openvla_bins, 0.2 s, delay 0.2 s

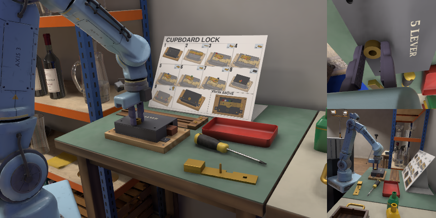R -71 27 890, 7 94 32, 57 -30 76, 23. Base. Camera 375, -7 -94 -32

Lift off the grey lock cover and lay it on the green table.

116 117 132 126 96 118 0 128 128 128
